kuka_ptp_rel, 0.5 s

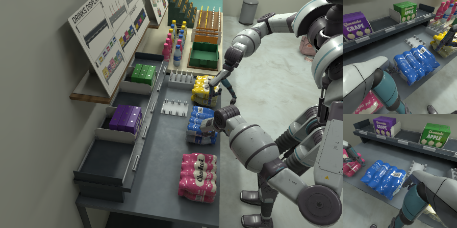R joints 44 64 -60 135 49 -62 71, 409 -133 149, -36 36 -86, 93 11 -35, 85, tips 21 -13 152, 22 129 153, 8 55 93. L joints 32 58 -41 129 57 -69 49, 431 150 145, -42 -29 -86, -90 26 35, 85, tips 22 14 152, 22 -130 153, 8 -54 93. Torso joints 535. Base. Camera 562 1095 1089, 8 -74 -67, -99 -15 5

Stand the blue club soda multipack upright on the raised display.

R: PTP_REL {A1 -4.42, A2 -2.82, A3 -2.09, A4 -5.98, A5 -5.31, A6 4.90, A7 -2.22}
R: GRIP(85.3)
L: PTP_REL {A1 -3.30, A2 -2.49, A3 -2.76, A4 -5.18, A5 -4.81, A6 4.94, A7 -2.34}
L: GRIP(85.6)
